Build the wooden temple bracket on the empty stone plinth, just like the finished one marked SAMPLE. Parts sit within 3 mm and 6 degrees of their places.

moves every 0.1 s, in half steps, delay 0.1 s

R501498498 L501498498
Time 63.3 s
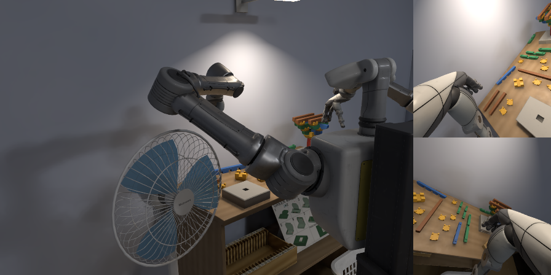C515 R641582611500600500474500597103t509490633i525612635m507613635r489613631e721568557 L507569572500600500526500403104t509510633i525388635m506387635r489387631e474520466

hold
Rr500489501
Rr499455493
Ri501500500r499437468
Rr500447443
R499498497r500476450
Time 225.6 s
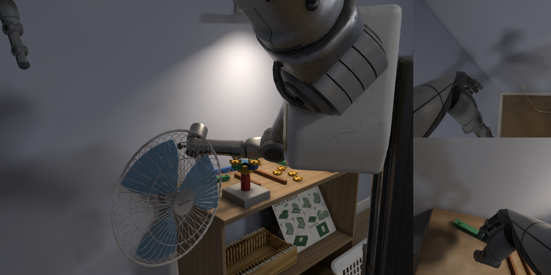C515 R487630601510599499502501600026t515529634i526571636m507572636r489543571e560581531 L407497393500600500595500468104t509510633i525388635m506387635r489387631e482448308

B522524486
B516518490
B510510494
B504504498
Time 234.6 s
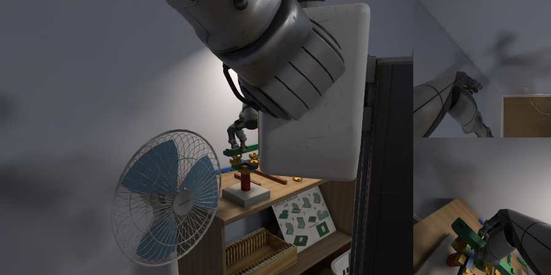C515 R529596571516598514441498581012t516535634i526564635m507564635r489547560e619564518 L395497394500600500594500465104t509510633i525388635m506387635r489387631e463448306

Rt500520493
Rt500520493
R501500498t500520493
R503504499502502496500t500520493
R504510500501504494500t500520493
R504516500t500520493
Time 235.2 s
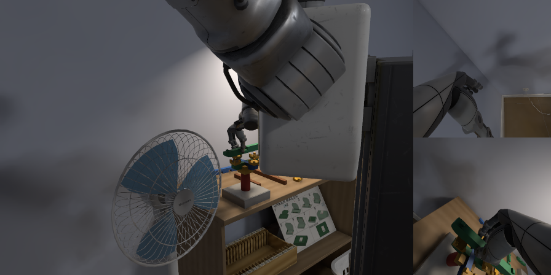C515 R530597571518597514442499582012t516535634i526564635m507564635r489547560e619564518 L395497394500600500594500465104t509510633i525388635m506387635r489387631e463448306

R503520499t500520493
R503518499t500520493
R501512498t500520493
R502508496t500520493
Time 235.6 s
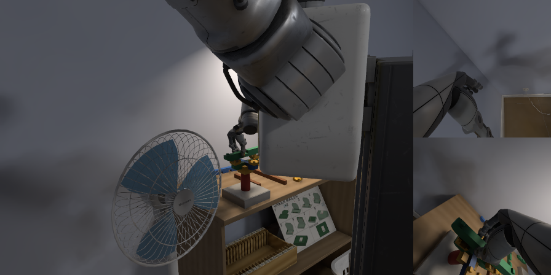C515 R530601572519597514443500582012t516535634i526564635m507564635r489547560e618566517 L395497394500600500594500465104t509510633i525388635m506387635r489387631e463448306

R502506496t500520493
R501506498t500520493
R501504498t500520493
Rt500520493
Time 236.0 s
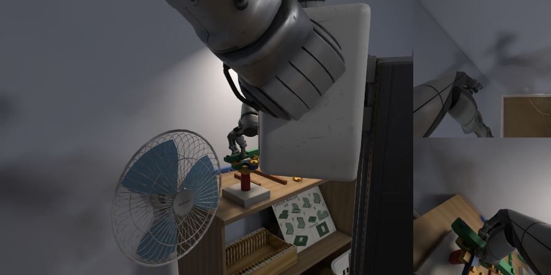C515 R530602571519597514443500582012t516535634i526564635m507564635r489547560e618567516 L395497394500600500594500465104t509510633i525388635m506387635r489387631e463448306

R503500499t500520493
Rt500520493
Rt500520493
Rt500520493
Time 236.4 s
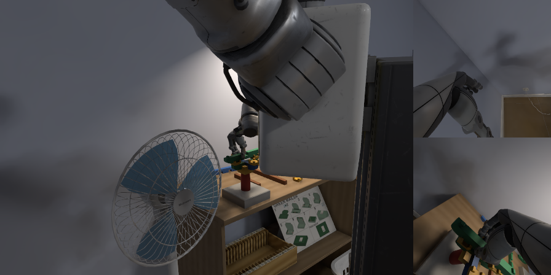C515 R530603571519597514443500582013t516535634i526564635m507565635r489547560e618567516 L395497394500600500594500465104t509510633i525388635m506387635r489387631e463448306

Rt500515495i499493498m499493497
Rt500505498i500498499m500498499
Rt500499500i500501500m500501500
hold
Ri500501500m500501500
Rt500499500i500501500m500501500
Rt500498500i500504500m500503500
Rt499495500i500507500m500506500r500499503
Rt499496500i500508500m500505500r500497506
Rt500499500r500497507
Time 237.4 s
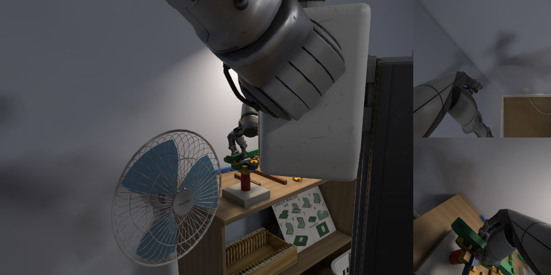C515 R530603571519597514443500582021t515531634i526569635m507569636r489547561e618567516 L395497394500600500594500465104t509510633i525388635m506387635r489387631e463448306

R501496498i500501500r500498507
R502484496i500498500
R504470496r500500503
R507450499498496504500r500500502
